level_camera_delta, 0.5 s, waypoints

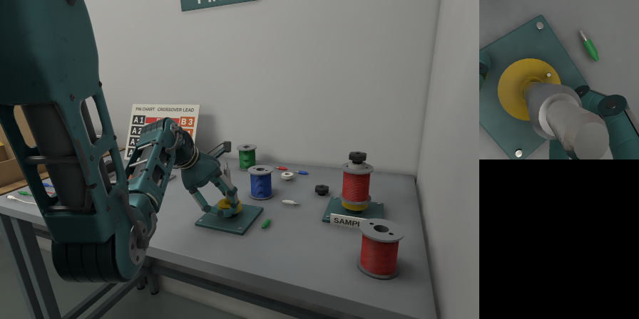R -45 336 643, 51 86 -1, 3 -3 -100, 49, tips 0 -83 153, 7 4 151, -6 3 151. Base. Camera 377, -2 31 95, 100 6 0

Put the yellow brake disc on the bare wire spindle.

R500473497500500500487t500495498i494496496m505496497 B500500500
